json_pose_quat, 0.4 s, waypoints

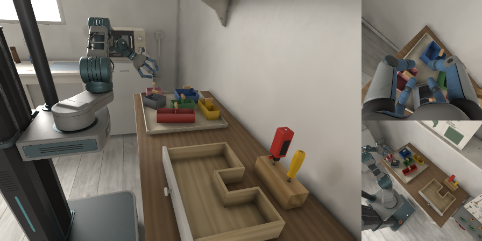R 445 573 183, 76 -3 -65, -3 -100 0, 47, tips 0 -34 156, 33 0 156, 0 33 156, -33 0 156. Base. Camera 267 -742 562, 25 84 -49, 97 -26 5
{"arm": {"position": [0.445, 0.573, 0.183], "rotation": [0.007, 0.907, -0.016, 0.420], "gripper": 0.047, "thumb": [0.000, -0.034, 0.156], "index": [0.033, 0.000, 0.156], "middle": [0.000, 0.033, 0.156], "ring": [-0.033, 0.000, 0.156]}, "base": [0.000, 0.000, 0.000]}

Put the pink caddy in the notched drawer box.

{"arm": {"position": [0.440, 0.570, 0.105], "rotation": [0.007, 0.907, -0.013, 0.421], "gripper": 0.058, "thumb": [0.000, -0.038, 0.158], "index": [0.039, 0.000, 0.158], "middle": [0.000, 0.039, 0.158], "ring": [-0.039, 0.000, 0.158]}}
